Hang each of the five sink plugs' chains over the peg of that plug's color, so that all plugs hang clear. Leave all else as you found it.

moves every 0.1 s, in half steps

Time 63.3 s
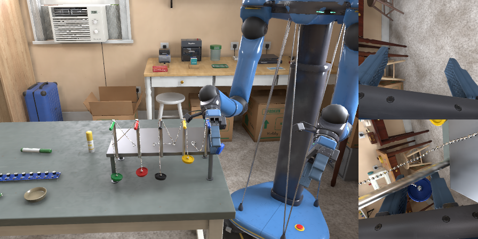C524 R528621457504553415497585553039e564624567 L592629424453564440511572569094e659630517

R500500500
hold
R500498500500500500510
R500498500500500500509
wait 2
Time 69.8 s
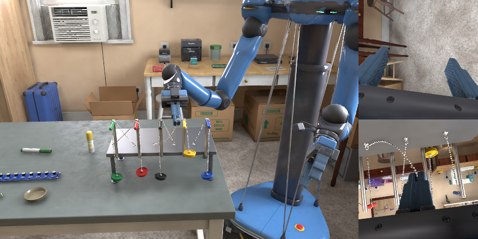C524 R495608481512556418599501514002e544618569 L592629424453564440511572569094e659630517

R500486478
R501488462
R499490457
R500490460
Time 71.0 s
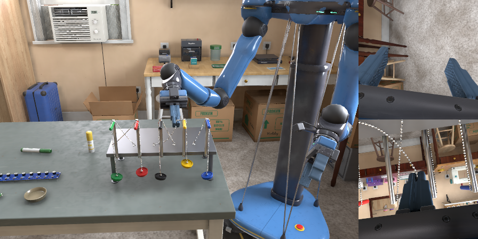C524 R495605470512556418599501515002e541613562 L592629424453564440511572569094e659630517

hold
hold
hold
hold
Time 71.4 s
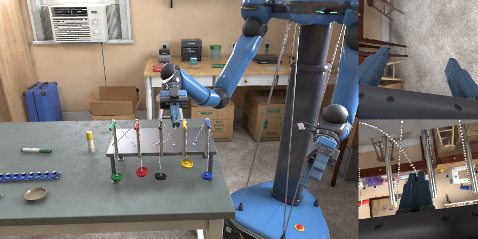C524 R495605470512556418599501515002e541613562 L592629424453564440511572569094e659630517

hold
hold
hold
hold
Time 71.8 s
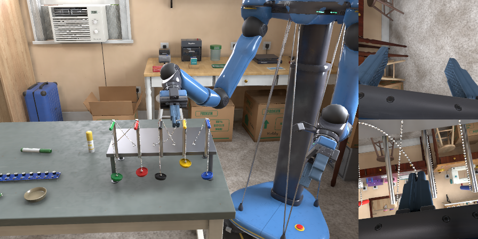C524 R495605470512556418599501515002e541613562 L592629424453564440511572569094e659630517

hold
hold
hold
hold
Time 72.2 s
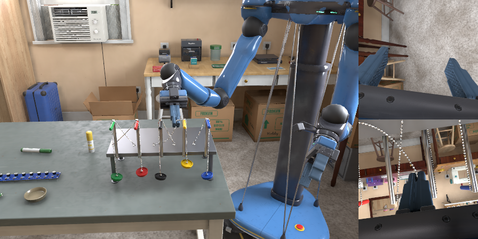C524 R495605470512556418599501515002e541613562 L592629424453564440511572569094e659630517

hold
R500498500500500500516
hold
hold
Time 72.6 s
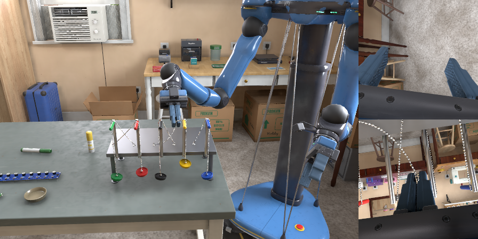C524 R495605470512556418599501515013e541613562 L592629424453564440511572569094e659630517

hold
hold
R500494507
R499488521
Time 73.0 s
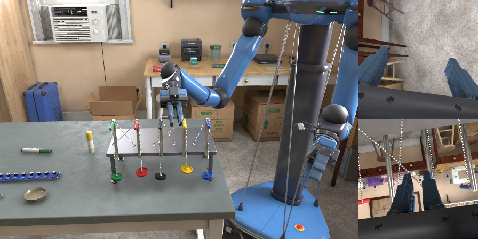C524 R495604471512556418599501515018e541613562 L592629424453564440511572569094e659630517

R495476537
R493466551500502500512
R489462557501508498500
R486466555503516499534
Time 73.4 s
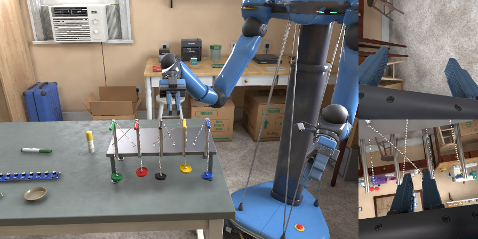C524 R493598480509556418599500512018e539614565 L592629424453564440511572569094e659630517

R485474545503524499500
R484480535504530500540
R485484531506532499527
R486486529506530499528
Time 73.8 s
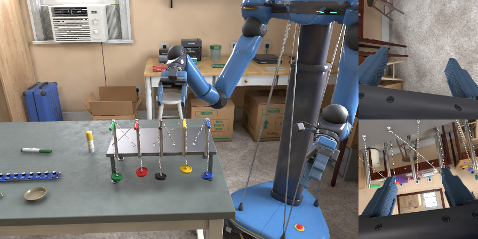C524 R490593490490559420599500488080e541616568 L592629424453564440511572569094e659630517

R487488527504528500500
R488488523504524500507
R492492516503516499500
R496496509503510499500
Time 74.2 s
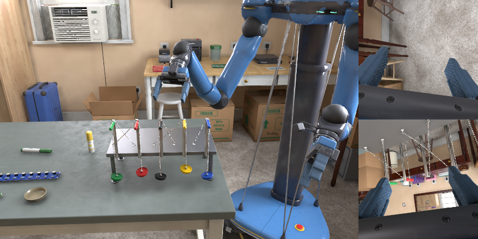C524 R487591494478561424596500472094e542616568 L592629424453564440511572569094e659630517

hold
R500498500
R500498500
hold
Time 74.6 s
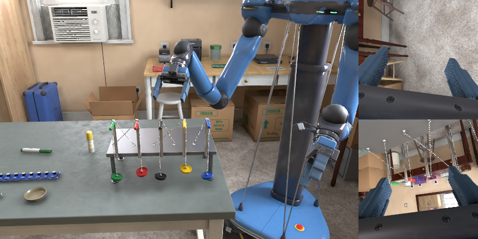C524 R487591495477562425596501471094e542616568 L592629424453564440511572569094e659630517

hold
hold
hold
hold
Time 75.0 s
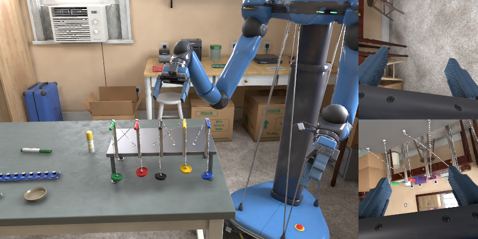C524 R487591495477562425596501471094e542616568 L592629424453564440511572569094e659630517

done
